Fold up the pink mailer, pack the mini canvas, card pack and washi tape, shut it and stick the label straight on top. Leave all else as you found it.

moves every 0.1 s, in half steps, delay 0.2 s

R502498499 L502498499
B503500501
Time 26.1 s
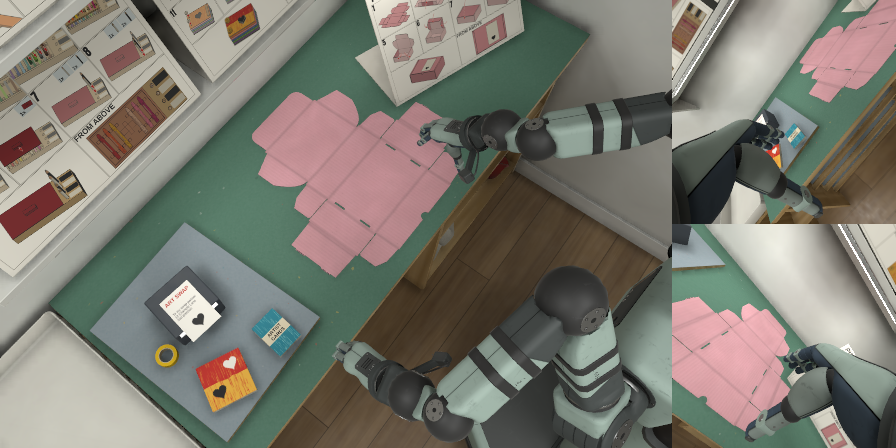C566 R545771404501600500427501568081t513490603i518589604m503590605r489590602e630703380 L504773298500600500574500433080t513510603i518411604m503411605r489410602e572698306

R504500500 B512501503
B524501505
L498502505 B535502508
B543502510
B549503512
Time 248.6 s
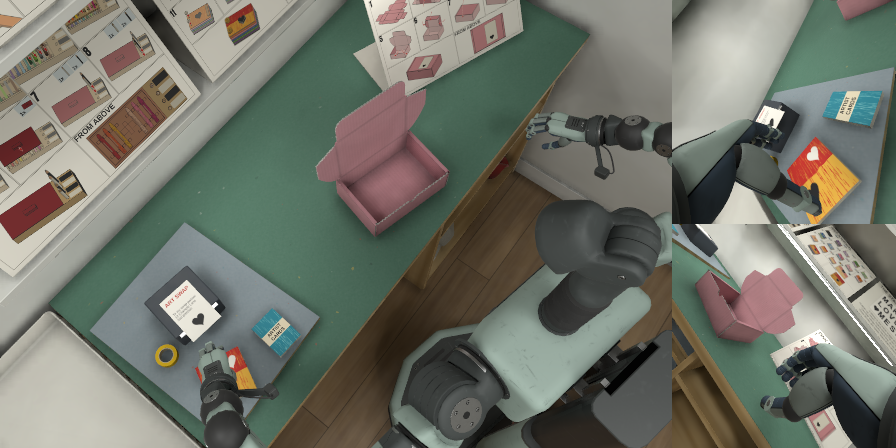C566 R604801428462591518418458538032t513517604i517561605m504562605r490562602e692765362 L436804302499600502544502410080t512509604i517412605m504411605r489411602e484767231

L502498499t501507497i500494497m500493497r500493497
Lt500510495i500491495m500490495r500490495
Lt500511493i500487492m500489493r500491494
Lt498511493i500489493m500490493r500491494
Lt500507495i501490493m500493495r500493495
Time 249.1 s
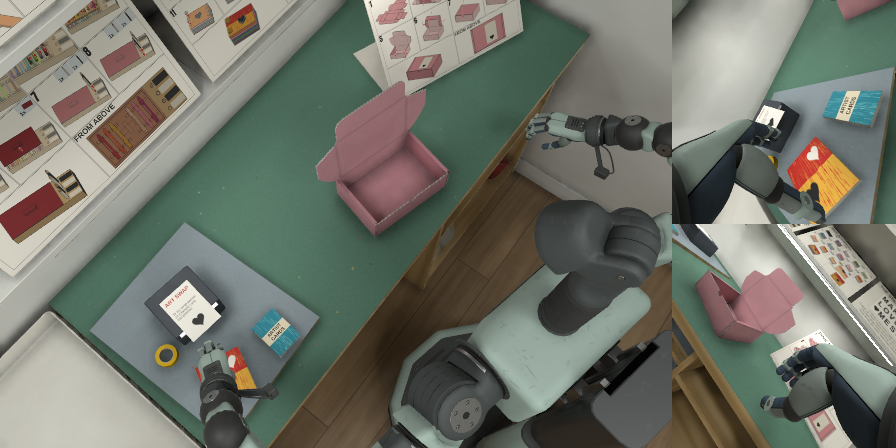C566 R604801428462591518418458538032t513517604i517561605m504562605r490562602e692765362 L436804302499600502544502410080t513519599i517405602m504402601r489402597e484767231

Li501494494
hold
Li500498497
hold
hold
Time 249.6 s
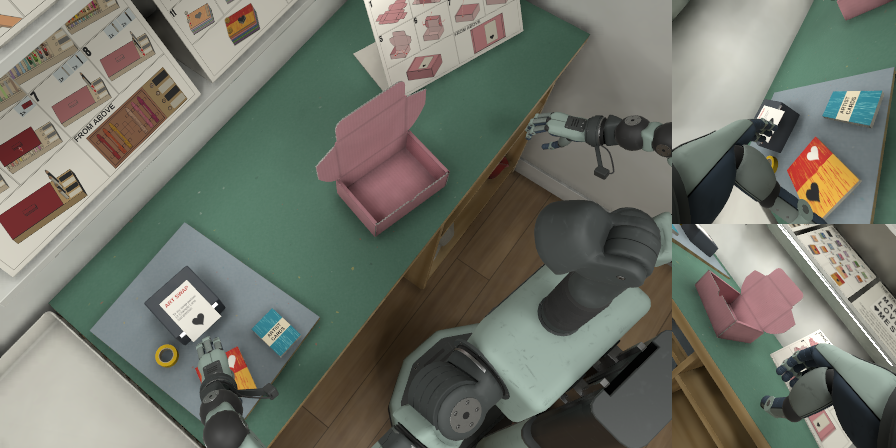C566 R604801428462591518418458538032t513517604i517561605m504562605r490562602e692765362 L436804302499600502544502410080t513526594i518395594m503395596r489395592e484767231

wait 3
L492538490501496502500
L483576485503492501500
L481592495
L481580512
L488564513
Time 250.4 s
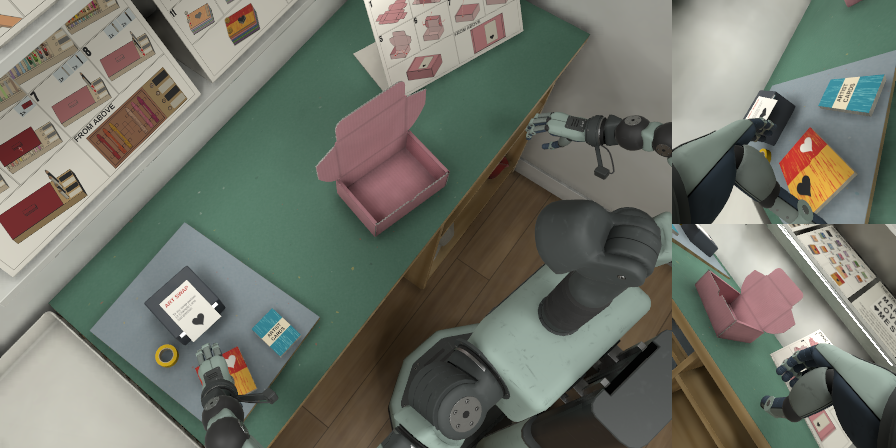C566 R604801428462591518418458538032t513517604i517561605m504562605r490562602e692765362 L433816300499600503547503412080t513526594i518395594m503395596r489395592e487770229

L496546506
L500524500
L502508499
hold
hold
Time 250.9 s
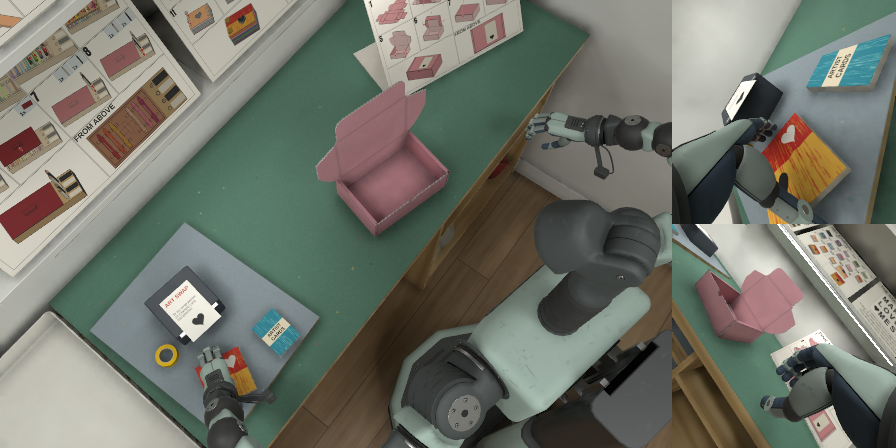C566 R604801428462591518418458538032t513517604i517561605m504562605r490562602e692765362 L431827302499600503547503412080t513526594i518395594m503395596r489395592e486770230

L502498499t500498501i500503502m500502501r500501501
Lt500495504i500507505m500506504r500505504
Lt500492505i500509506m500509506r500508506
Lt500490506i500511507m500510507r500510507
Lt500492504i500510505m500511506r500511506
Lt500496503i500502501m500505503r500506503
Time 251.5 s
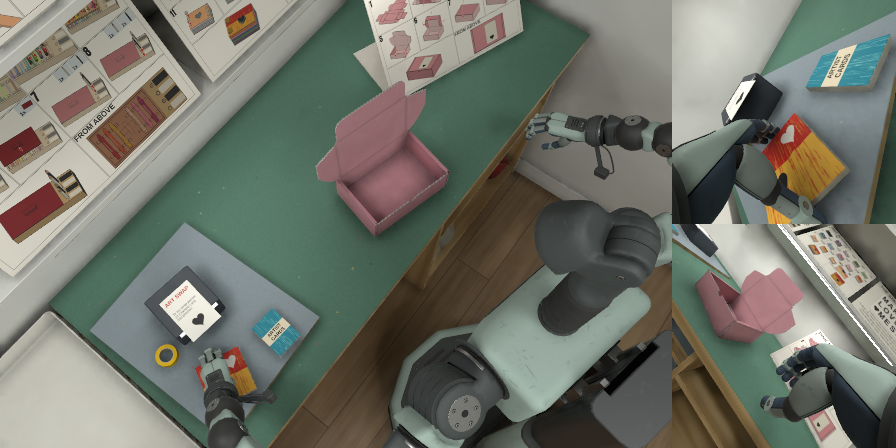C566 R604801428462591518418458538032t513517604i517561605m504562605r490562602e692765362 L431827302499600503547503412080t513519599i518403600m504403601r489402598e486770230

Lt500503497i500505502m500500499r500501500
Lt500499499i500506503m500500499r500501500
Lt500494501i500509503m500501499r500501500
Lt500492503i500507503m500503501
Lt500491503i500509503m500504501
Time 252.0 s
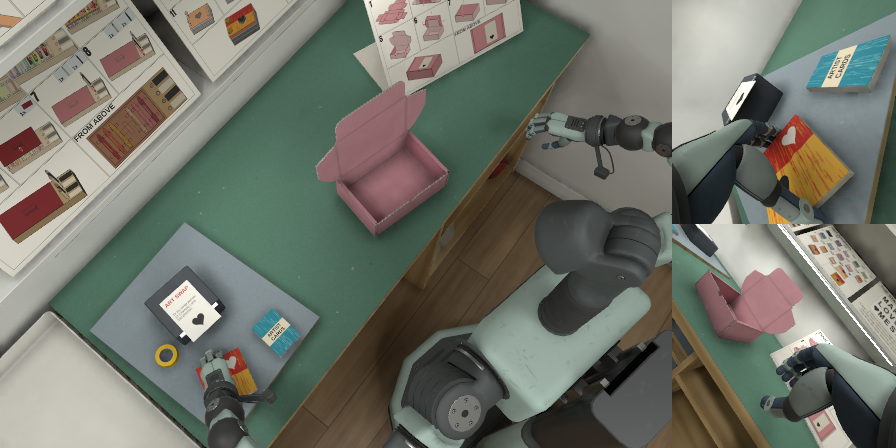C566 R604801428462591518418458538032t513517604i517561605m504562605r490562602e692765362 L431826302498600503547503412080t513518598i518407602m504407603r489407600e486770229

Lt500493502
Lm500504501
Lr500502501
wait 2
L500488500
L502476499
L503456497t498495501r500502501
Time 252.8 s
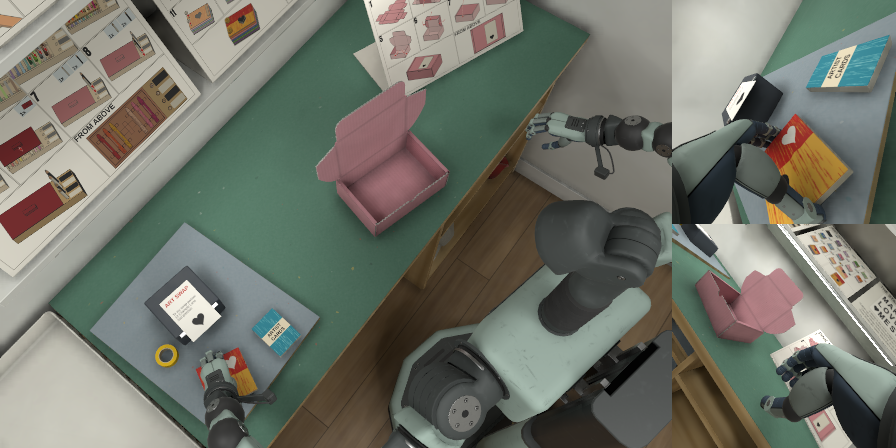C566 R604801428462591518418458538032t513517604i517561605m504562605r490562602e692765362 L432826302499600503547503412080t513516600i518406602m504407603r489407601e486770229

L509440490
L514416486
L519404488t498495502r501503501
L532410511498510501500
L548428539498520501500
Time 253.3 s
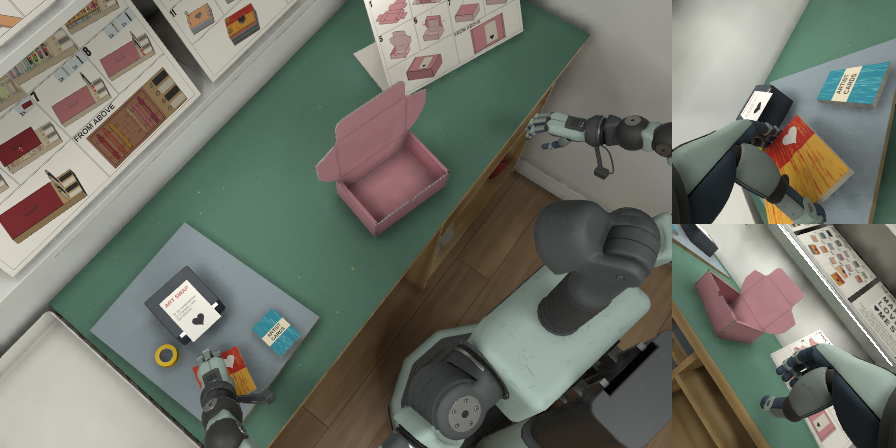C566 R604801428462591518418458538032t513517604i517561605m504562605r490562602e692765362 L433811300499600503547504412080t513516600i518407602m503407603r489407601e486769229

L557460568497528499500
L560484588497534499500
L562498594499536498500i499507503r500503501
L562500594499534498500
L564500593500534500500
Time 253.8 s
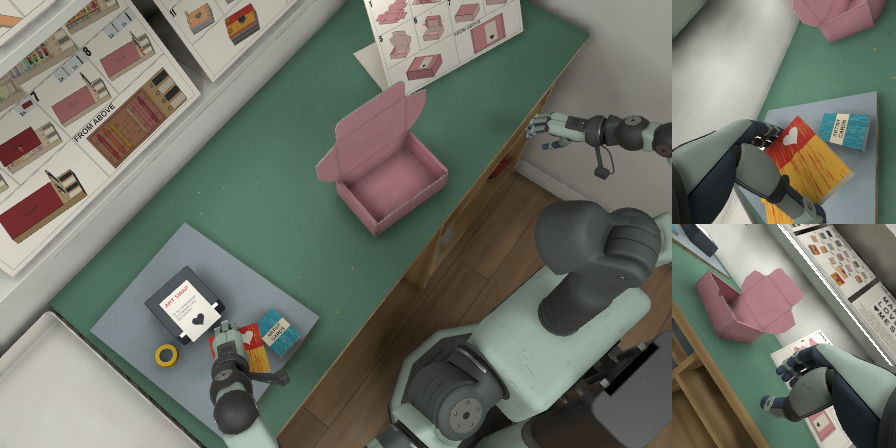C566 R604801428462591518418458538032t513517604i517561605m504562605r490562602e692765362 L446799315499600502527502404080t513516600i518407603m503408604r490407601e479760236

L562498594500536500500
L562500592500536500500t500494502i500507502m500507502
L562500592500536500500t501494502
L560500588501532497500t501503500i500497499m500500501r500502500
L539498556501520497500t500502501
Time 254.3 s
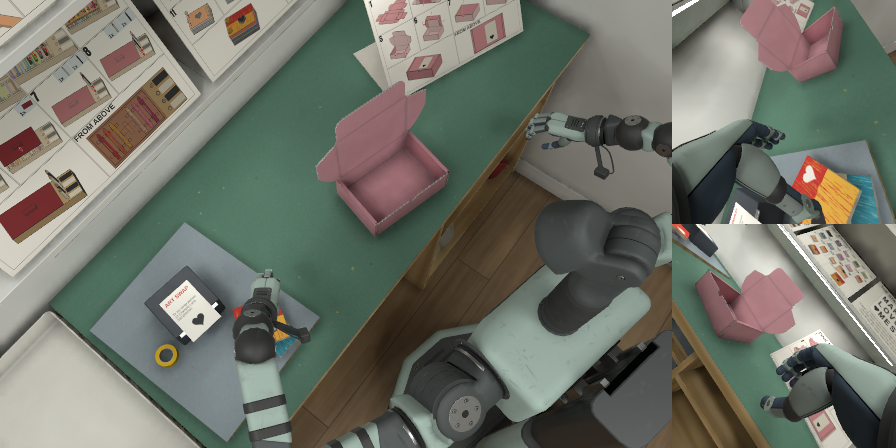C566 R604801428462591518418458538032t513517604i517561605m504562605r490562602e692765362 L461799340499600501496501400080t512510602i517417606m503413605r490410602e470747252

L516498519i500496499m500498500
L501498497t500496501i500502501m500501500
Lt500498501i500499500m500500499
Lt500498501i500501500m500500499
Lt500500501i500498499m500499500
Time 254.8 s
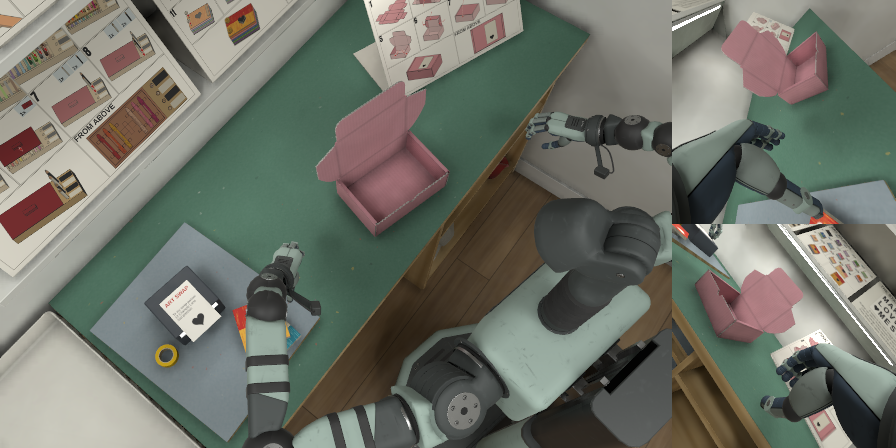C566 R604801428462591518418458538032t513517604i517561605m504562605r490562602e692765362 L468799350500600501484501401080t513509603i517414605m503413605r490412602e468743259

L495498493500496500500t501500500r500499500
L478496476500482500500t500504498i501493497m500496499r500496499
L463496461502470499500t500508496i501489495m500493497r500492497
L456496453503464501500t500510495i500487493m500490495r500490495
L453496452501462502500t500511494i500485492m500489494r500491494
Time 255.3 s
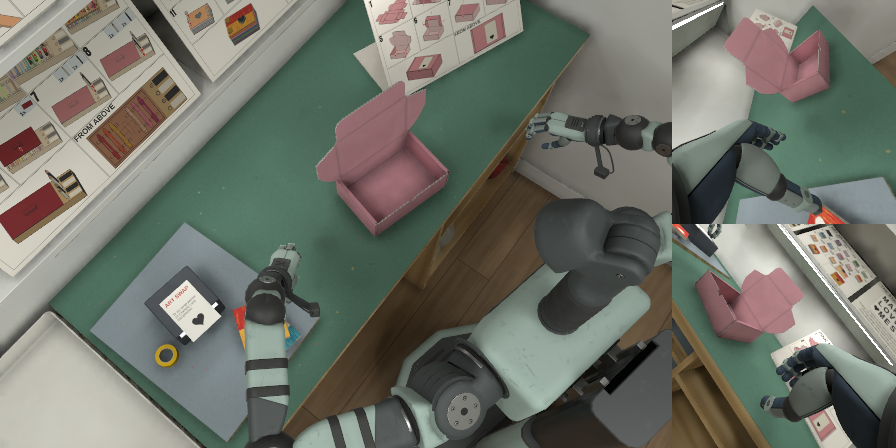C566 R604801428462591518418458538032t513517604i517561605m504562605r490562602e692765362 L465798347500600501492501400080t513511603i518414605m503410605r490410601e469745255

L454496454501462502500t498511493i500489492m500489493r500491494
L454496454502462499500t500507495i500490492m500493495r500493495
L454494454502464499500t500504497
L461494460501468502500
L478496476501482502500
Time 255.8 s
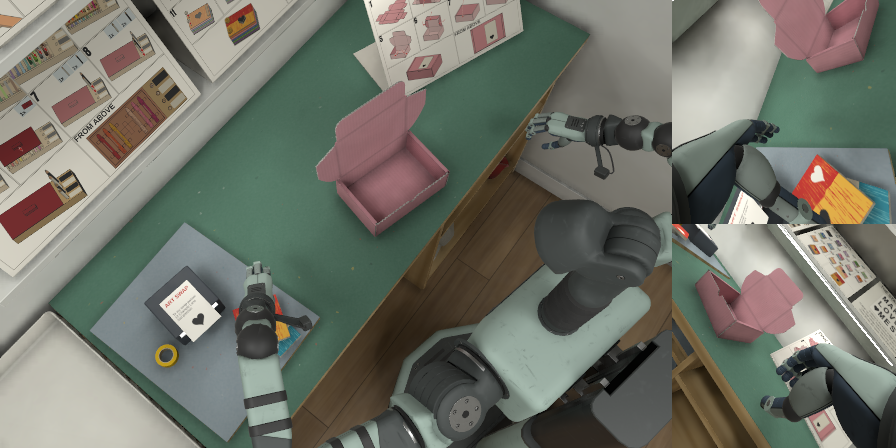C566 R604801428462591518418458538032t513517604i517561605m504562605r490562602e692765362 L453798335500600503526503403080t512525594i518398596m503396596r490396593e473751245

hold
hold
L502544499500498500500
L503586497500496500500
L501604497
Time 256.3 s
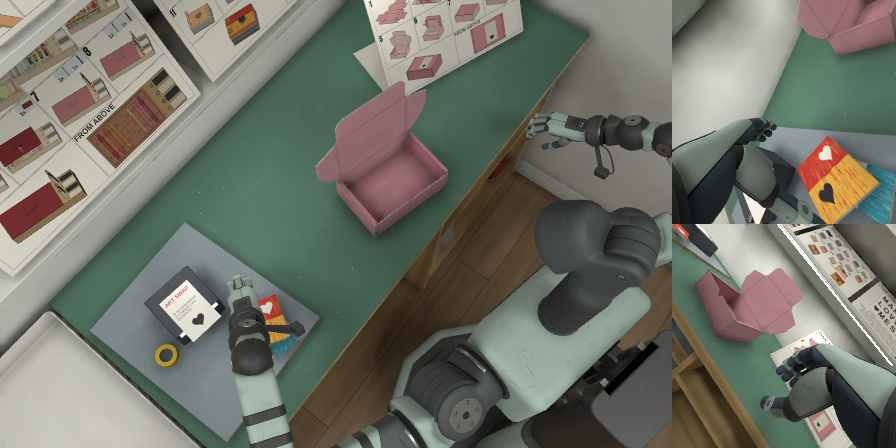C566 R604801428462591518418458538032t513517604i517561605m504562605r490562602e692765362 L449798331499600503536503407080t513526594i517395594m503395595r490395592e474754243

L498594501500498500500
L500576500
L502552499
L502526499
hold
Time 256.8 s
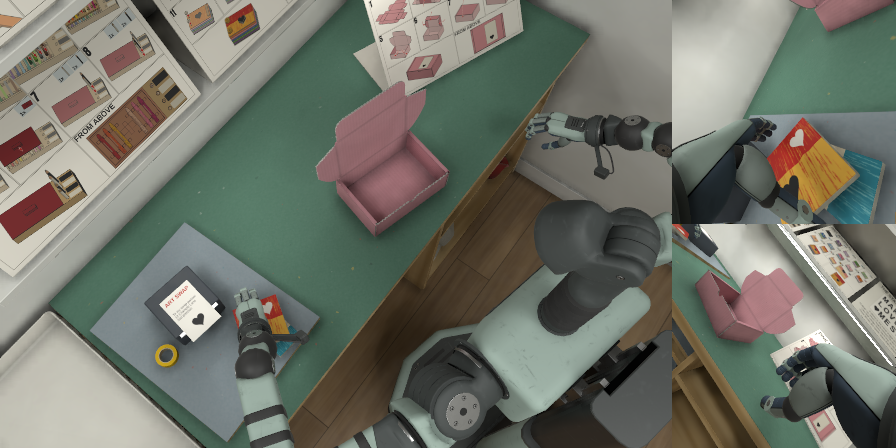C566 R604801428462591518418458538032t513517604i517561605m504562605r490562602e692765362 L448822331499600502538502408080t513526594i517395594m503395595r490395592e474757243

hold
hold
Lt500497502i500502502m500503502r500503502
Lt500493505i500506505m500507505r500506505
Lt500490507i500509507m500510507r500509507
Lt500490506i500511507m500511507r500511507
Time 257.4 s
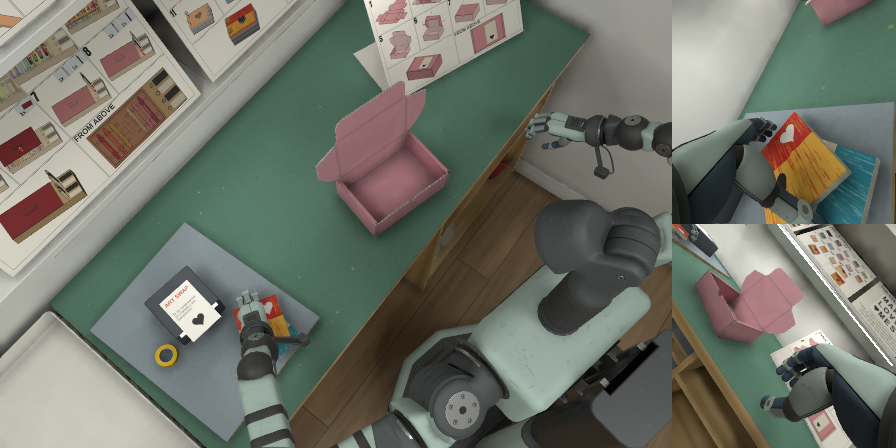C566 R604801428462591518418458538032t513517604i517561605m504562605r490562602e692765362 L448824331499600502538503408080t512524596i517397596m503398598r490397594e474757243

Li500510506m500511505r500511505
Lt501503498i500503501m500503501r500506503
Lt500485506i500505502m500500499r500501500
Lt500476508i500507502m500500499
Lt499470508i500509503m500502500r500501500
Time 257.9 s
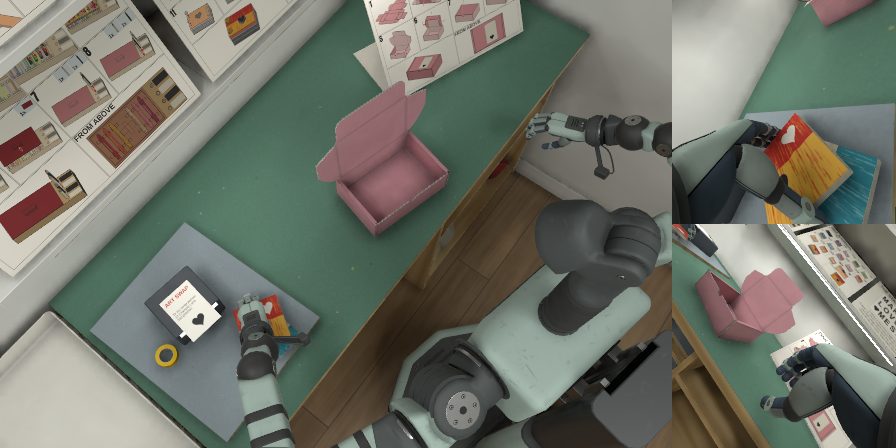C566 R604801428462591518418458538032t513517604i517561605m504562605r490562602e692765362 L448824331499600502538503408080t513521598i517406602m503407603r490407601e474757243

Lt500473507i500511504m500505501
Lt500476506i500512504
Lm500506501r500504501
hold
hold
L499494498
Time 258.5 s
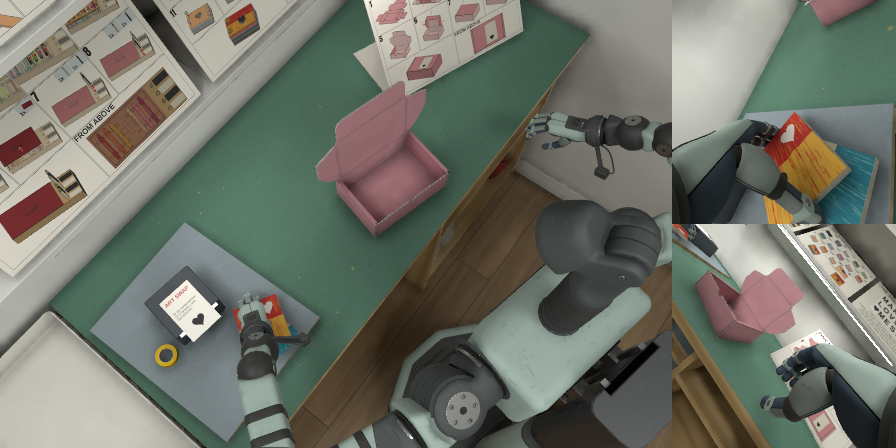C566 R604801428462591518418458538032t513517604i517561605m504562605r490562602e692765362 L449823331499600502538502408080t512517600i517405601m503406603r490406600e474757243

L499488498
L500484500
L502482499
hold
hold
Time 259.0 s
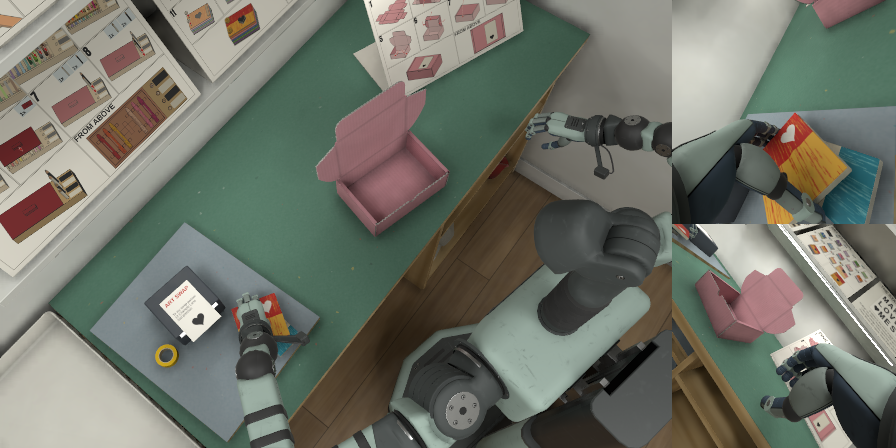C566 R604801428462591518418458538032t513517604i517561605m504562605r490562602e692765362 L448821331499600502538502408080t512516601i517405601m503406603r490406600e474757243

hold
L521480509
L539464523500504500500
L550460541500514500500
L552468551500524500500t499478506r501503501
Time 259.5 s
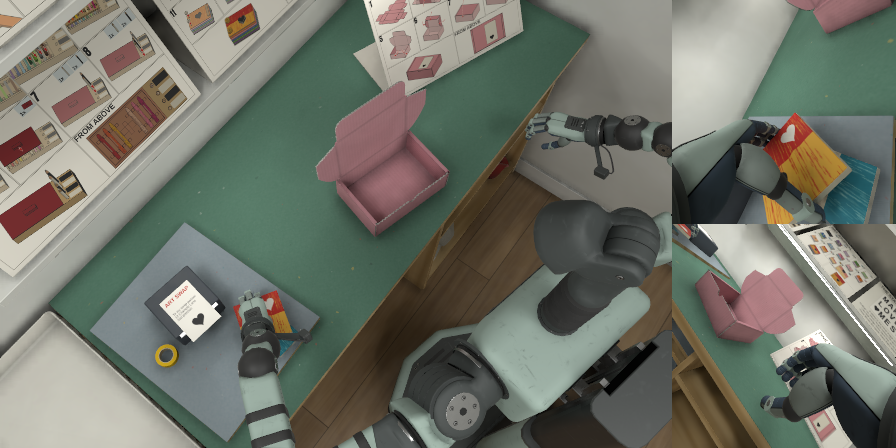C566 R604801428462591518418458538032t513517604i517561605m504562605r490562602e692765362 L452817333499600503538503407080t512516601i517405601m503406603r489406600e473755244

L548476558500532500500
L543480561500536500500
L541482561500538500500
L543482561502540499500e483474562
L543484561502540499500e485478562
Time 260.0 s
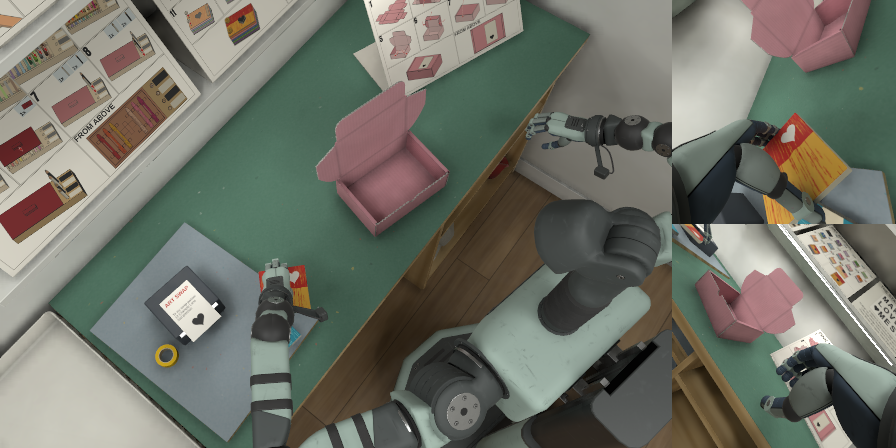C566 R604801428462591518418458538032t513517604i517561605m504562605r490562602e692765362 L464811349499600502510502401080t512516601i518405601m503406602r490405600e468746257

L543486561500538500500t501485503i500506502m500504502r499501500e488478567
L542484563500538500500i500504502
L534488549500530500500t501515497i500496500m500498501r499501501
L518492523502516499500t500516497i500496499m500502500r500504502
Lt500515497i500496499m500500501r500503501
